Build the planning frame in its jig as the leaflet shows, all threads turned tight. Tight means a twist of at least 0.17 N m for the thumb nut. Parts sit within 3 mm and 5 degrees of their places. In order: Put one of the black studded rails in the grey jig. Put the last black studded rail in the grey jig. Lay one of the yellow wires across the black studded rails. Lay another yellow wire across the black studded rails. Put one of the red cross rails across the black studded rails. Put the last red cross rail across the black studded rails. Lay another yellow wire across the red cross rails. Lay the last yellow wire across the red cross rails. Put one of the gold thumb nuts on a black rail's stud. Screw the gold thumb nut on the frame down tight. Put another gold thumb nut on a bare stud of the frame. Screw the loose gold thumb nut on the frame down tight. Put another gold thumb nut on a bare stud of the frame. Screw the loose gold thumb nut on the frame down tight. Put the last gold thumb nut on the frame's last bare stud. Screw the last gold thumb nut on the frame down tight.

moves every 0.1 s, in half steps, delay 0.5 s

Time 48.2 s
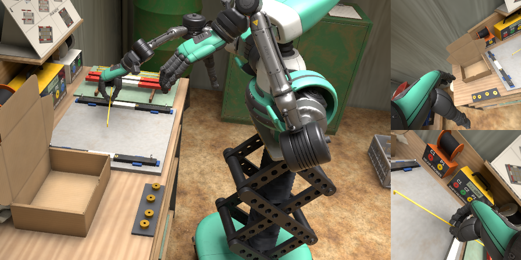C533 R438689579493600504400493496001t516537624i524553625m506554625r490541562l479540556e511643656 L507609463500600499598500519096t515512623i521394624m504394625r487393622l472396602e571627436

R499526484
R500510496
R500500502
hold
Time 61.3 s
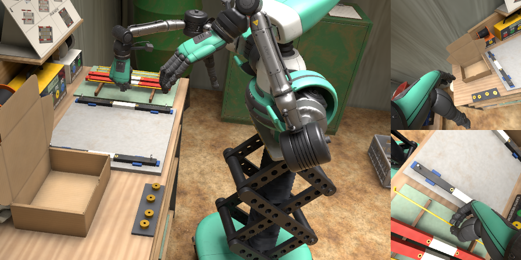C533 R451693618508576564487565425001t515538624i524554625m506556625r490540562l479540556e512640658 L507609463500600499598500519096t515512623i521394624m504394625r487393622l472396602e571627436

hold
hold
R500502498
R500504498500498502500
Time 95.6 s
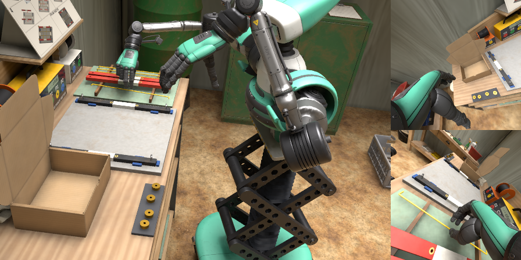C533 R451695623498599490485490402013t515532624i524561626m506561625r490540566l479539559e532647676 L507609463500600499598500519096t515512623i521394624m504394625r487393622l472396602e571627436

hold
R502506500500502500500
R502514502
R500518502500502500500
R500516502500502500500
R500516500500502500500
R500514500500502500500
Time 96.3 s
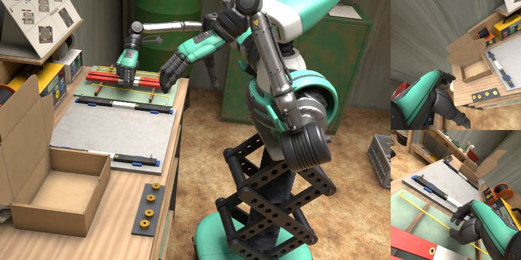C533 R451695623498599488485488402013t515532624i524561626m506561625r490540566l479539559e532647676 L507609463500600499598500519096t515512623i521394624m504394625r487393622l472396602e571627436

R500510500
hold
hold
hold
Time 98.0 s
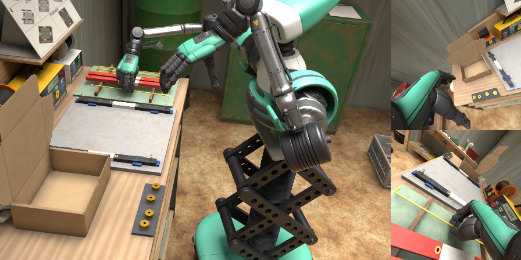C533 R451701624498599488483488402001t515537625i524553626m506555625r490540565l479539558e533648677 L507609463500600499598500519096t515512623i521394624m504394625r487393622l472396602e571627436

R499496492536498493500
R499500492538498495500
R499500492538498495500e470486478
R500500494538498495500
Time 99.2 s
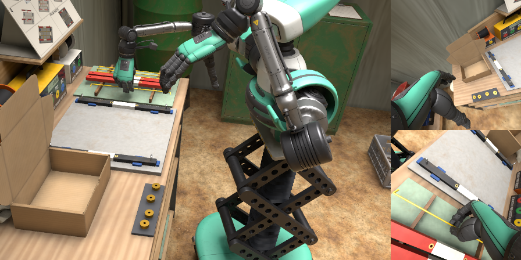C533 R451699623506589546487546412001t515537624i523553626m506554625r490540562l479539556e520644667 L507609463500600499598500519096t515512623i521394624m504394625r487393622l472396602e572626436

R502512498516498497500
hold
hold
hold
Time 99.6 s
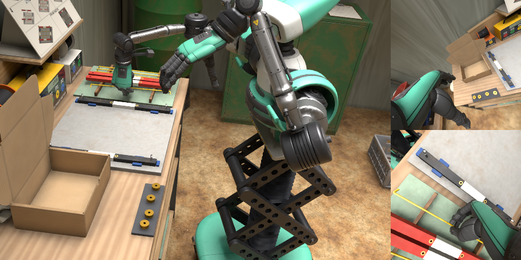C533 R451699622508572569490569429001t515537624i523553626m506554625r490540562l479539556e513643659 L507609463500600499598500519096t515512623i521394624m504394625r487393622l472396602e572626436

R500502500
Re500494500
R500504498
R500504498
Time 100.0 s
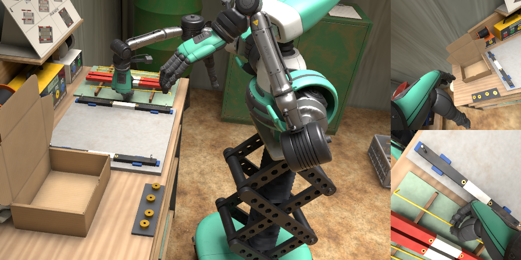C533 R451701622509564576492576436001t515537624i523553626m506554625r490540562l479539556e510644655 L507609463500600499598500519096t515512623i521394624m504394625r487393622l472396602e572626436

hold
Rt500503499m500499500r499501499
hold
hold
hold
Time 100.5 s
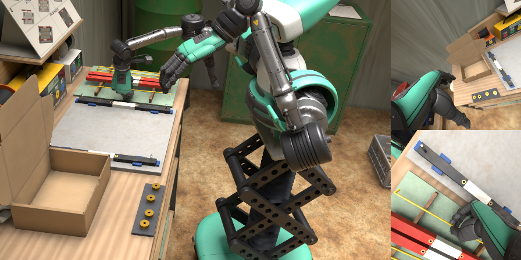C533 R451701622509565576492576436001t515537624i523553626m506554625r490540562l479539556e509643655 L507609463500600499598500519096t515512623i521394624m504394625r487393622l472396602e572626436

Rt500502500i500499500m500500499
Rt501500500i500499500m500500499
Rt500499500i500501500m500501500
Rt500498500i500502500m500502501
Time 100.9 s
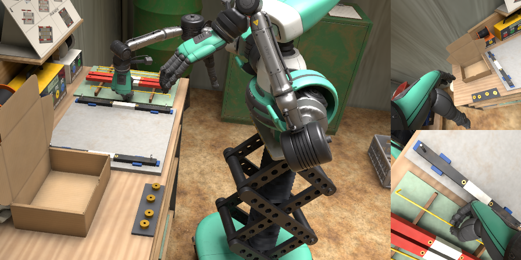C533 R451702622509565576492576436001t515537624i523553626m506554625r490541562l479540556e509643654 L507609463500600499598500519096t515512623i521394624m504394625r487393622l472396602e572626436

Rt500498500i500503500m500503501
Rt500497500i500503500m500503500
Ri500506500m500506500r500500502l500500501
Rm500507501l500500502
Rm500508501r500499503
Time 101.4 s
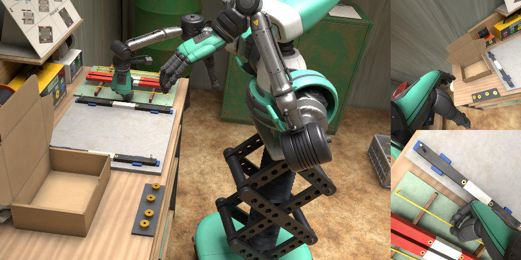C533 R451702622509565576492576436003t515536625i524554626m506555625r490541562l479540556e509643654 L507609463500600499598500519096t515512623i521394624m504394625r487393622l472396602e572626436

R500500498r500500502l500500502
Rm500508502r500500502
R500502496m500508503l501500501
R500502496m501509503
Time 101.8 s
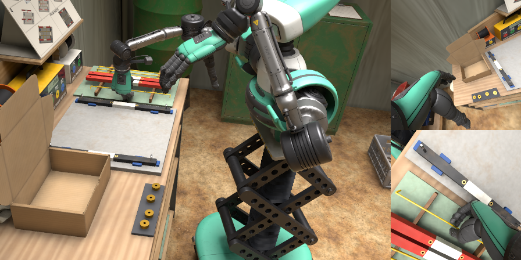C533 R451702622509565576492576436008t515534625i524558626m506556624r490541562l478540556e509643654 L507609463500600499598500519096t515512623i521394624m504394625r487393622l472396602e572626436

R500502494
R500502494m501509503l500500501
R500502494m501510503
R499496488
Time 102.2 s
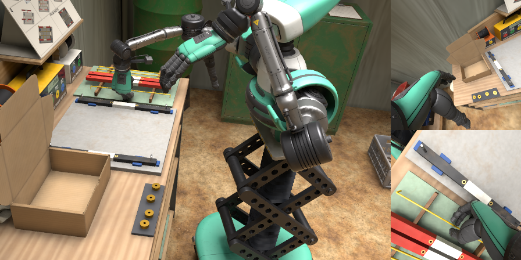C533 R451701622509565576492576436011t515533625i524561626m506558624r490541565l478539559e510643655 L507609463500600499598500519096t515512623i521394624m504394625r487393622l472396602e572626436

R499486480m500510503
R499482480494500500500
R499484488486500501500m500502501
R500488500478498502500m500494499
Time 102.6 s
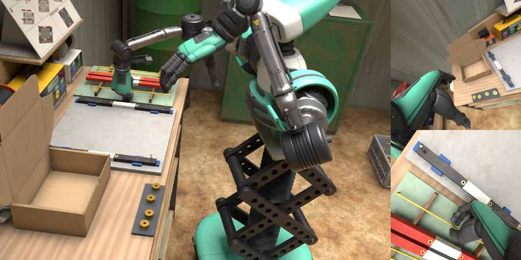C533 R451701622509565576492576436012t515533625i524561626m506559624r490541566l479539559e509643654 L507609463500600499598500519096t515512623i521394624m504394625r487393622l472396602e572626436

R503492508470498502500m500493498
R501492512466498502500
R501492512464498503500
R503494512464498503500m500499500
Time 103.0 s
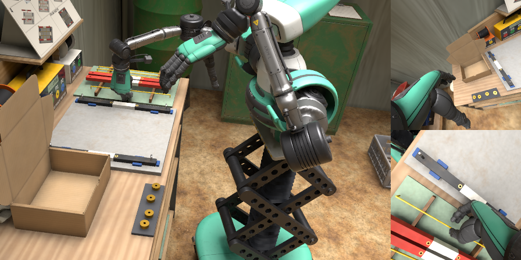C533 R451699619508566575492575434017t515533625i524561626m507568627r490541566l478539560e508643653 L507609463500600499598500519096t515512623i521394624m504394625r487393622l472396602e572627436

R503494512464500503500
R501494512464500503500
R501494512464498503500
R501496514464498503500
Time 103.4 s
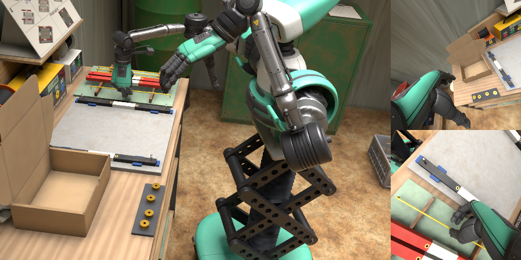C533 R451697619506580560492560420014t515533625i524561626m507562626r490541566l478539560e513643660 L507609463500600499598500519096t515512623i521394624m504394625r487393622l472396602e572626436

R501496514462498505500
R501496512464498505500
R503496512464500503500
R503496512466500502500
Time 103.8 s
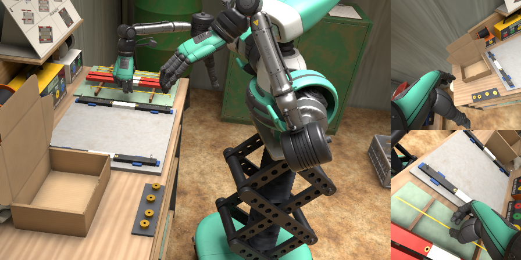C533 R451697620504593536492536407013t515533625i524561626m506561626r490541566l478539560e520645667 L507609463500600499598500519096t515512623i521394624m504394625r487393622l472396602e572626436

R501498512472498502500
R500498506482498501500
hold
R500500500
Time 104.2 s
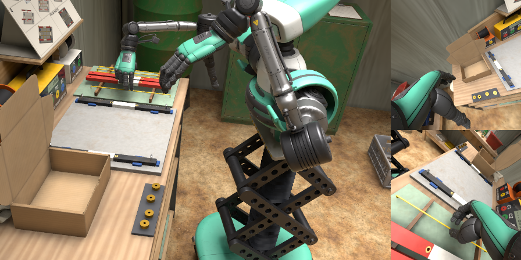C533 R451696622500600510493510401013t515533625i524561626m506561626r490541566l478539560e527647673 L507609463500600499598500519096t515512623i521394624m504394625r487393622l472396602e572626436

hold
hold
hold
R500512500
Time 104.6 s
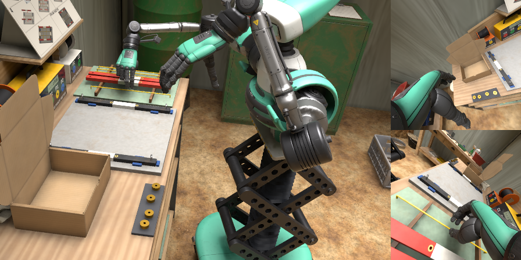C533 R452695623499599489494489401013t515533625i524561626m506561626r490541566l478539560e530648675 L507609463500600499598500519096t515512623i521394624m504394625r487393622l472396602e572626436

R500524502e498496500
R500526502e498496500
R500520502e496506498
R500512500e498506498
hold
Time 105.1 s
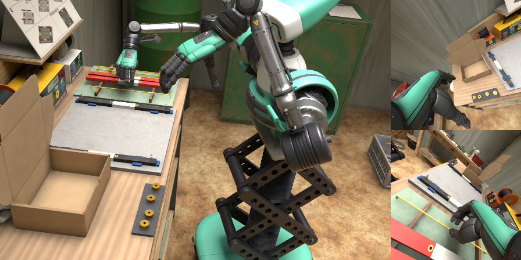C533 R451695623499599489494489401013t515533625i524561626m506561626r490541566l478539560e530648675 L507609463500600499598500519096t515512623i521394624m504394625r487393622l472396602e572626436

hold
hold
Rt500504500i500496500m500497500
Rt500506500i500494500m500494500
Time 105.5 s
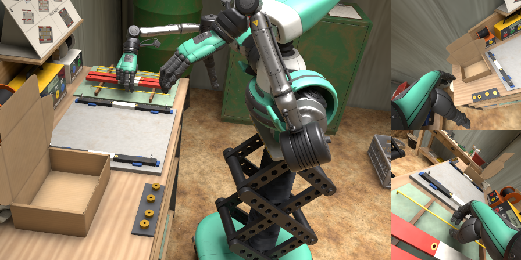C533 R451700624499599489494489401013t515533625i524561626m506561626r490541566l478539560e530649675 L507609463500600499598500519096t515512623i521394624m504394625r487393622l472396602e571627436

Rt500506500i500493500
Rt500506500i500493500m500494500
Rt500506500i500494500m500494500
Rt501504498i499497498m500498499r500500499l501500499
Rr500500498l501500498
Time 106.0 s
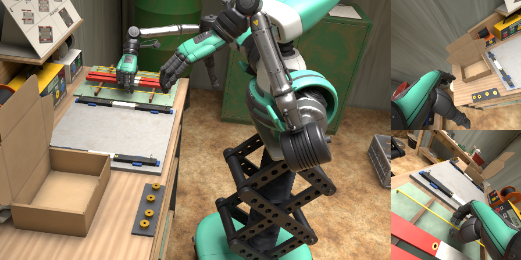C533 R451701624499599489494489401012t515533625i524560626m506560626r490541566l478539560e530649675 L507609463500600499598500519096t515512623i521394624m504394625r487393622l472396602e571627436

Rr500500497l500500497
Ri500499499r500500497
R502498500
R502488500
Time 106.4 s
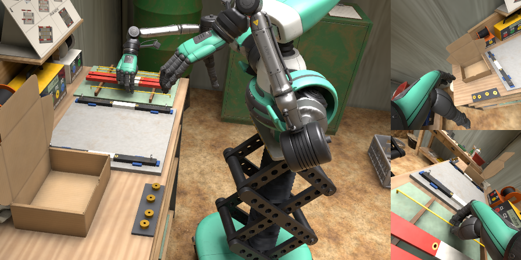C533 R451701624499599489494489401001t515538626i524554627m507554626r490541566l478539560e530649675 L507609463500600499598500519096t515512623i521394624m504394625r487393622l472396602e571627436

R500478500
R500474500
R500474500
R500484500
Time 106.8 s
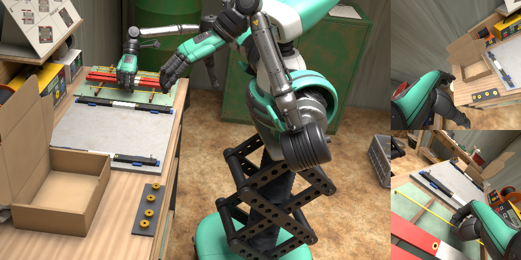C533 R451701624499599489494489401001t515538624i524554625m507555625r490541563l478539557e530649675 L507609463500600499598500519096t515512623i521394624m504394625r487393622l472396602e571627436

hold
hold
Rt500504499l501501499
hold
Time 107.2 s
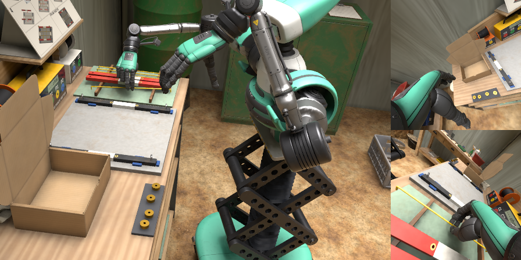C533 R451697624499599489494489401001t515538624i524554625m507555626r490541562l478539557e530648675 L507609463500600499598500519096t515512623i521394624m504394625r487393622l472396602e571627436

hold
R502470494504504506500
R501446488509510509500
R498456474507520510500
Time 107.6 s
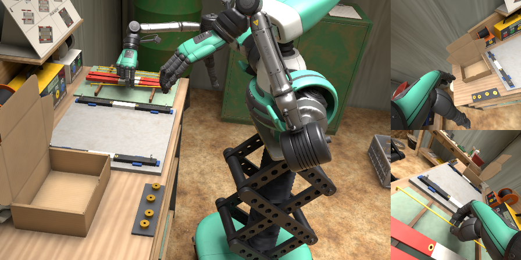C533 R451695624499599489494489401001t515538624i524555625m507555626r490541562l478539557e530648675 L507609463500600499598500519096t515512623i521394624m504394625r487393622l472396602e571627436

R495480458502532504500
R493494452500538502500
R491498453500538500500
R493500452498538500500
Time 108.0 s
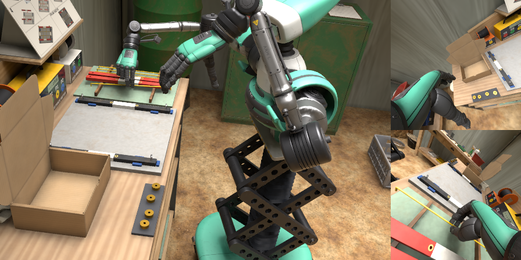C533 R451693623497599490493490401001t515539624i524554625m507555626r490541562l479540556e531647676 L507609463500600499598500519096t515512623i521394624m504394625r487393622l472396602e571627436

R495498452498538500500
R495498454500538500500
R493498452500538500500
R493498452500538502500e485492491
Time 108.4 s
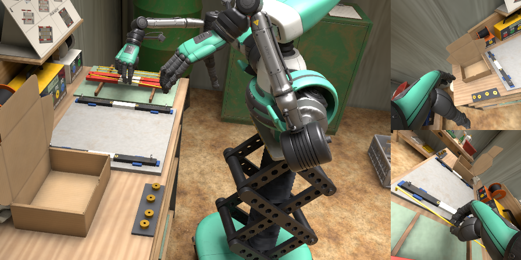C533 R450688616492600495472493404001t515539624i524555625m507555626r490541562l479540556e534645677 L507609463500600499598500519096t515512623i521394624m504394625r487393622l472396602e571627436

R493500452500538502500
R493498452500540500500
R493500452500540500500
R491498453500538500500
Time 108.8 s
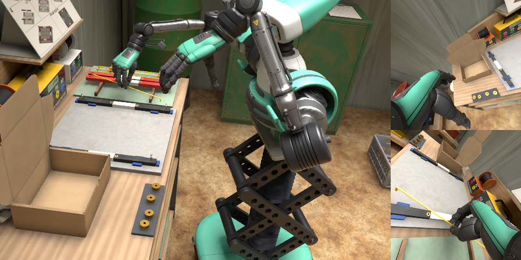C533 R448687606491600497446493416001t515539624i524555625m507555626r490541562l479540556e533645677 L507609463500600499598500519096t515512623i521394624m504394625r487393622l472396602e571627436

R490500451500538500500
R488500447500538500500
R484500445500538500500
R480502441500540502500
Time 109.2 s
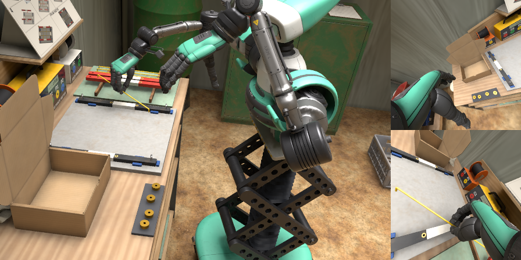C533 R447687595490600500425492435001t515539624i524555625m507555626r490541562l479540556e528644673 L507609463500600499598500519096t515512623i521394624m504394625r487393622l472396602e572626436

R477504435500540502500e444498426
R475504432500538500500e446496416
R473504432500536500500e451500409
R473510432500534500500e459504407
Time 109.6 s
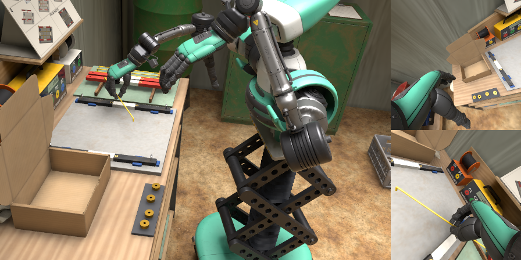C533 R444688585491600502409493458001t515539624i524555625m507555626r490541562l479540556e518645665 L507609463500600499598500519096t515512623i521394624m504394625r487393622l472396602e571627436

R475518438500530502500e469506412
R483530453500520502500
R490538471
R497528486500502500500
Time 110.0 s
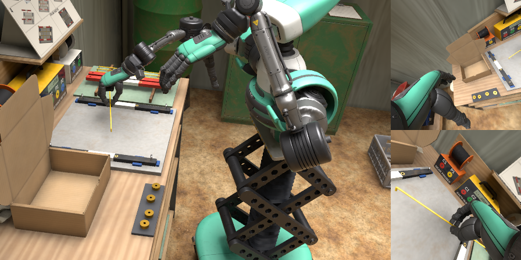C533 R439688571492600505401493486001t515539624i524555625m507555626r490541562l479540556e506645649 L507609463500600499598500519096t515512623i521394624m504394625r487393622l472396602e571627436

hold
hold
hold
hold
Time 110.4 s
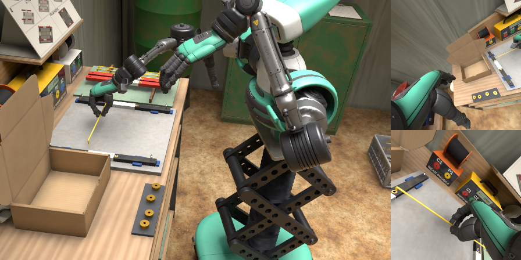C533 R434692558493600507401492508001t515539624i524555625m507555626r490541562l479540556e499647631 L507609463500600499598500519096t515512623i521394624m504394625r487393622l472396602e571626436

R500502502498502502500
R498504504
R498506502
R500504500
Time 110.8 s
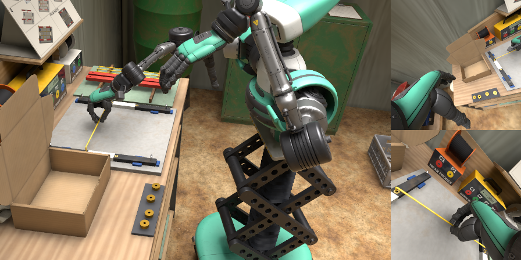C533 R434696556493600507401492509001t515539624i524555625m507555626r490541562l479540556e499648629 L507609463500600499598500519096t515512623i521394624m504394625r487393622l472396602e571627436

R502502500
hold
hold
hold
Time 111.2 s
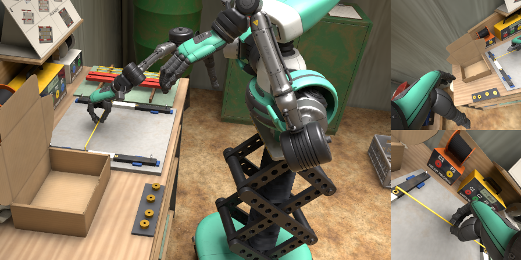C533 R433697557492600506401492510001t515539624i524555625m507555626r490541562l479540556e499649629 L507609463500600499598500519096t515512623i521394624m504394625r487393622l472396602e571627436

hold
R500500500
R500502500
R500504500
R500504500
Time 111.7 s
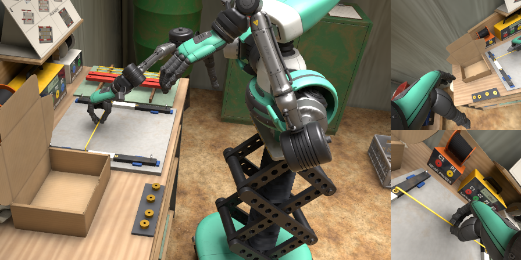C533 R433697557492600506401492510001t515539624i524555625m507555626r490541562l479540556e499649630 L507609463500600499598500519096t515512623i521394624m504394625r487393622l472396602e571627436

R500502500
R500502500
Rt502504499m499498498r500500499
hold
hold
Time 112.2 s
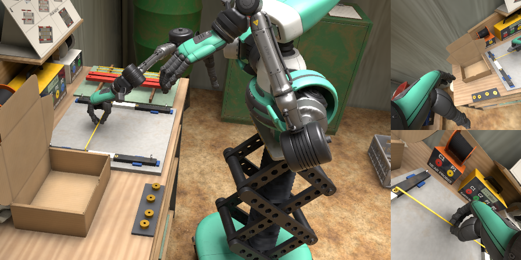C533 R433698557492600506401492510001t515539624i524555625m507555626r490541562l479540556e499649629 L507609463500600499598500519096t515512623i521394624m504394625r487393622l472396602e571627436

hold
hold
R500500500502500500500
R502504500
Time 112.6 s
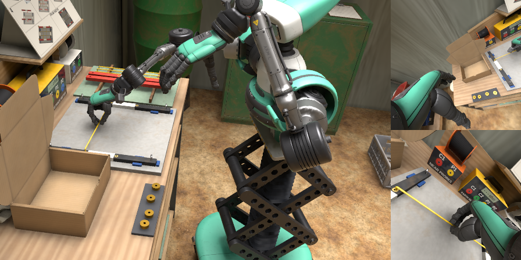C533 R433699557492600506401492510001t515539624i524555625m506555625r490541562l479540556e499650629 L507609463500600499598500519096t515512623i521394624m504394625r487393622l472396602e571627436

R502504500502500500500t500504499m500498500
R502506500
R500506500
R500506500
hold
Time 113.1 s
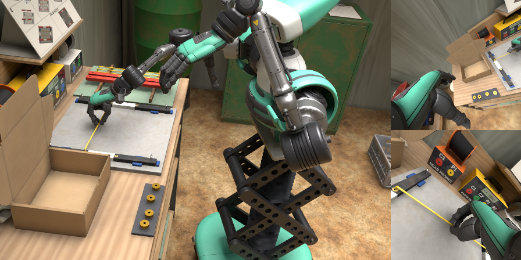C533 R433699557492599507401492510001t516539624i524555625m506555625r490541561l479540556e499650629 L507609463500600499598500519096t515512623i521394624m504394625r487393622l472396602e571627436

hold
hold
hold
R500500502t500502500i500499500m500499500
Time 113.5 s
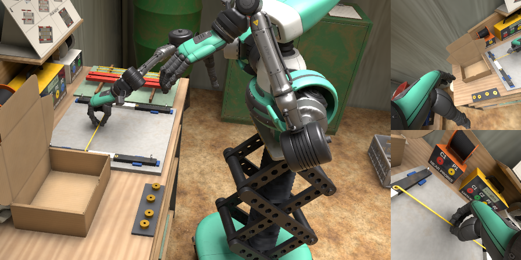C533 R433700557492599507401492510001t515539624i524555625m506555625r490541561l479540556e499650629 L507609463500600499598500519096t515512623i521394624m504394625r487393622l472396602e571627436

Rt500499500i500499500m500499500
Ri500501500m500501500
Rt500498500i500502500m500502500
Rt500498500i500503500m500503500
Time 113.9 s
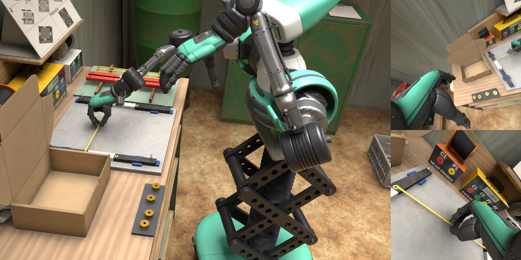C533 R433700557492599507401492510001t515539624i524555625m506555625r490541561l479540556e499650629 L507609463500600499598500519096t515512623i521394624m504394625r487393622l472396602e571627436

Rt500497500i500503500m500503500
Rt500497500i500504500m500504500r500500502l500500501
Rl500500502
Rr500500502
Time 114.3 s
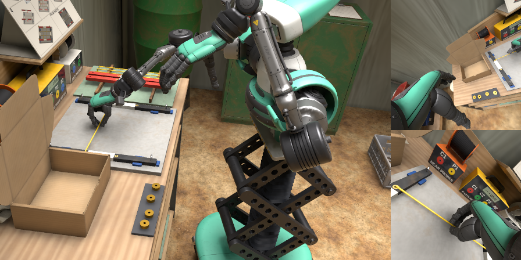C533 R433700557492599507401492510003t515537625i524555626m506555626r490541561l479540556e499650629 L507609463500600499598500519096t515512623i521394624m504394625r487393622l472396602e571627436

Rt500499500r500500502l500500502
Rr500500502
Ri499500500r500500502l500499501
hold
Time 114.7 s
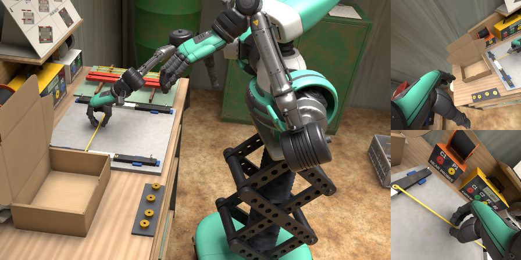C533 R433701557492599507401492510010t515534625i524559625m506560626r490541562l479540556e499651629 L507609463500600499598500519096t515512623i521394624m504394625r487393622l472396602e571627436

hold
R502482500l501500501
R502454500
R503438512500494500500e501470520
R506440534498484498500
R510456555498474496500
R511478571500466496500
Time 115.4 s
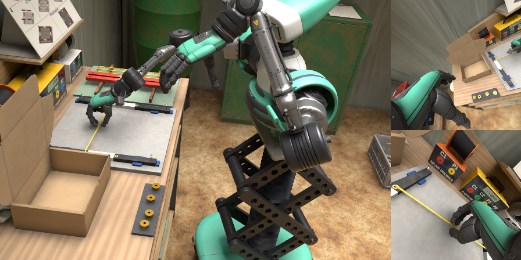C533 R433701557492599507401492510013t515533625i523560626m506561626r490541566l478539559e499651629 L507609463500600499598500519096t515512623i521394624m504394625r487393622l472396602e571627436

R512490579500464496500
R514494579498462496500
R514494577498462496500
R514496577500464494500e551492570
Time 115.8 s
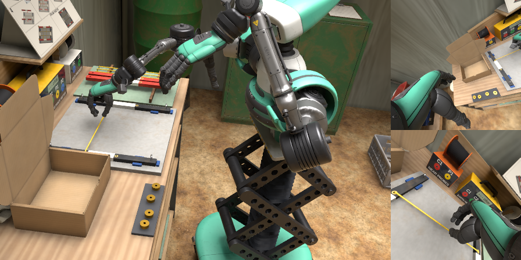C533 R434690560492599506400492504013t515533625i523560626m506561626r490541566l479539560e500646634 L507609463500600499598500519096t515512623i521394624m504394625r487393622l472396602e571627436

R512494577500464494500e551490560
R512494577498462496500e552492556
R512496579498462496500e550498549
R512496581500462496500
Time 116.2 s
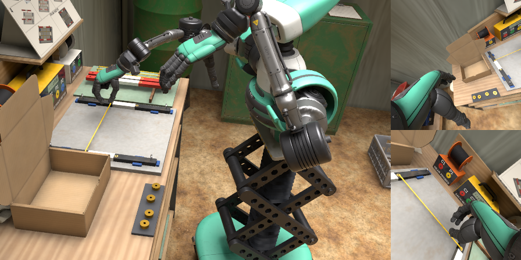C533 R437686576493600504403494478013t515533625i523560626m506561626r490541566l479539560e509645653 L507609463500600499598500519096t515512623i521394624m504394625r487393622l472396602e571627436

R512496581498462496500
R512498585498462496500
R515500589498462498500
R513500591496462500500
